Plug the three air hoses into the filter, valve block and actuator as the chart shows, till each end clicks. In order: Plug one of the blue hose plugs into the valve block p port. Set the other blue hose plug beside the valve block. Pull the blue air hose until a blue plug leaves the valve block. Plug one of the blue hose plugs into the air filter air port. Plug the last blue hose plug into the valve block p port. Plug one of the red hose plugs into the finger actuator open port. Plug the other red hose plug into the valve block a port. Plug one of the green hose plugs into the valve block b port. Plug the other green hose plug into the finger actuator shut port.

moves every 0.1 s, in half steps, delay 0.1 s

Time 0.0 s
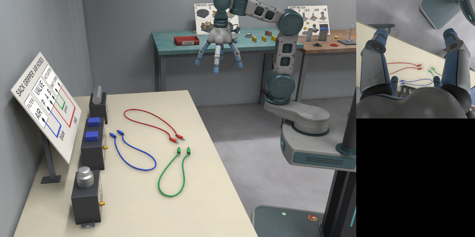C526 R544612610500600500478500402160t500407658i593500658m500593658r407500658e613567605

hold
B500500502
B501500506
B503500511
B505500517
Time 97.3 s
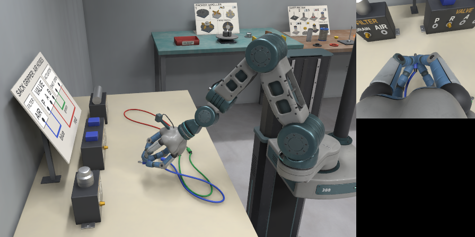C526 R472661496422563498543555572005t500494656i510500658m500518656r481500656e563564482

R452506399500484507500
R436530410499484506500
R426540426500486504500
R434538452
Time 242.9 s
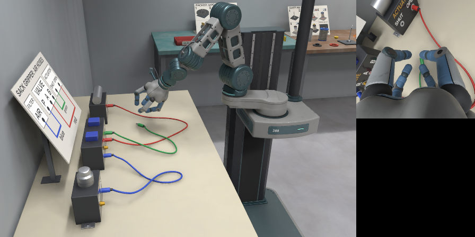C526 R460657599442577527574564480034t500473658i527500657m500527658r473500658e548558595

R501486498438580516500
R501488498441582520500
R501490498442584521500
R503492499443584519500
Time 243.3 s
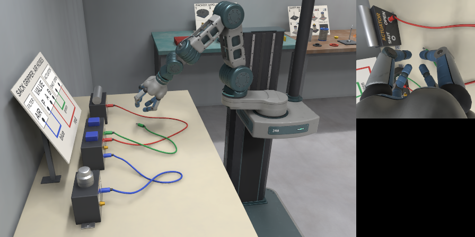C526 R461654599447580526534548419034t500473658i527500657m500527658r473500658e550557594

R501494498445584520500
R501494498446586523500
R504496498447586524500
R504498498449586522500
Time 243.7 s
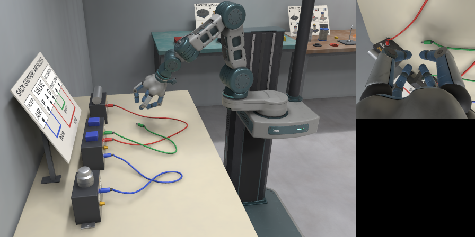C526 R461653598449582526470511405034t500473658i527500657m500527658r473500658e551557591

R504498498449586522500
R501498498449586525500
R501498498449588525500e501500491
R503500499449588525500
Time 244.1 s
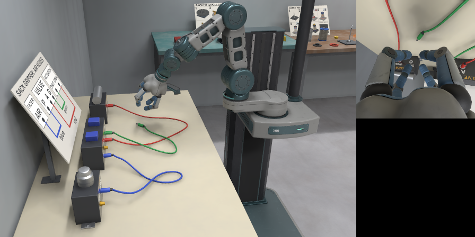C526 R462653598451583526421471446034t500473658i527500657m500527658r473500658e551557588

R503502499450586528500
R504502498452586529500
R502502497452586529500
R502504497452586529500
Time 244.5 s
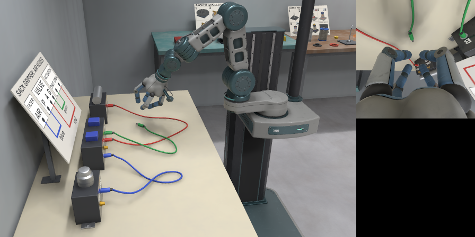C526 R462653598451583528418446516034t500473658i527500657m500527658r473500658e552557585

R504504498452586529500
R504504498450586530500
R504506498451586533500
R504508498451586533500
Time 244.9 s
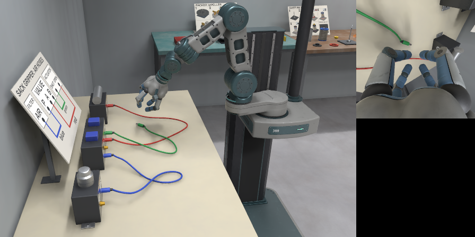C526 R463654597450582529454447571034t500473658i527500657m500527658r473500658e552557581

R502508497451586533500
R504510498452584536500
R504512498452584539500e495502485
R504512498452582539500e493502484
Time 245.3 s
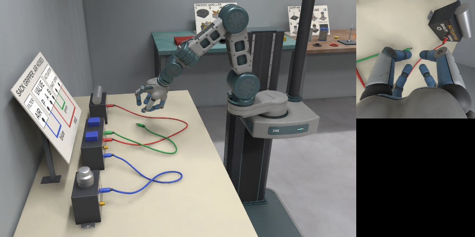C526 R464656597448580532520475595034t500473658i527500657m500527658r473500658e551558577

R503514499451580540500
R505520496451580545500
R503524495452578550500
R502530497456572552500e476520455
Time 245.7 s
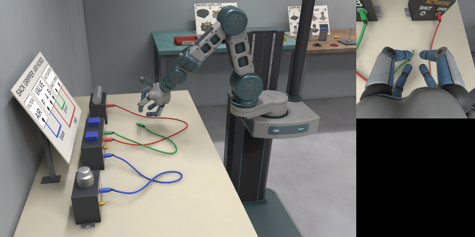C526 R464660596443573537574528561034t500473658i527500657m500527658r473500658e548559570

R504534498470552545500e472530450
R507534497485532535500e471534456
R503522499496514521500e479526473
hold
